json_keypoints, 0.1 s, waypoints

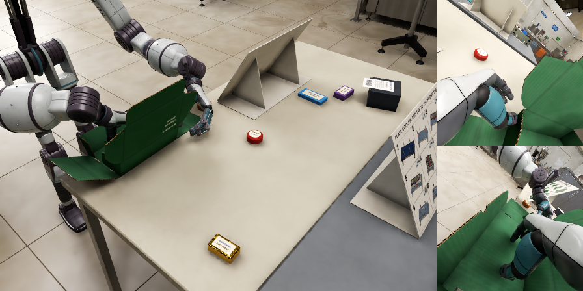R 623 -32 823, 12 1 -99, -5 100 0, 44, tips 22 14 153, 22 102 155, 9 54 93. L 715 154 851, 14 -89 -42, -93 -26 24, 33, tips 20 -32 153, 30 -86 155, 6 -86 154. Base. Camera 1503 -544 1618, -52 57 -63, 74 67 0
{"right": {"points": [609.1, -32.6, 942.6, 625.1, -63.6, 823.5, 621.7, -0.1, 823.5], "thumb": [22.1, 14.3, 153.5], "index": [22.0, 102.3, 154.7], "middle": [8.5, 54.4, 92.7]}, "left": {"points": [697.5, 260.8, 902.3, 690.0, 146.6, 857.7, 739.6, 160.6, 845.1], "thumb": [20.3, -32.1, 152.8], "index": [29.9, -85.6, 154.9], "middle": [5.8, -85.5, 154.3]}, "base": [0.0, 0.0, 0.000]}

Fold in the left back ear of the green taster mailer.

{"right": {"points": [608.6, -33.1, 933.3, 624.2, -66.2, 814.3, 620.8, 0.2, 814.0], "thumb": [23.6, 12.9, 153.5], "index": [21.7, 105.7, 154.7], "middle": [8.5, 54.4, 92.0]}, "left": {"points": [708.7, 220.6, 887.7, 687.3, 106.2, 852.2, 724.6, 109.3, 841.4], "thumb": [21.1, -40.0, 152.7], "index": [29.9, -76.0, 153.9], "middle": [5.8, -77.4, 154.2]}, "base": [-0.1, 0.5, 0.000]}
